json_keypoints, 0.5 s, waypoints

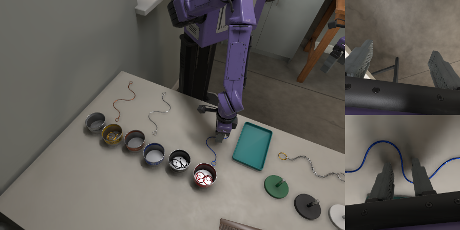R 496 -307 22, -1 0 -100, -79 62 1, 32. L 521 197 198, 0 0 -100, 0 100 0, 94. Camera 799 -687 753, -53 29 -80, 48 88 0
{"right": {"points": [496.9, -306.9, 141.8, 516.8, -322.7, 21.6, 475.8, -290.5, 21.9]}, "left": {"points": [520.7, 197.2, 318.1, 520.7, 254.2, 198.1, 520.7, 140.2, 198.1]}}

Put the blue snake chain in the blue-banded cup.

{"right": {"points": [497.1, -306.5, 132.7, 517.3, -322.4, 12.6, 476.2, -290.1, 12.8]}, "left": {"points": [520.6, 197.2, 318.2, 520.5, 254.2, 198.1, 520.6, 140.2, 198.2]}}
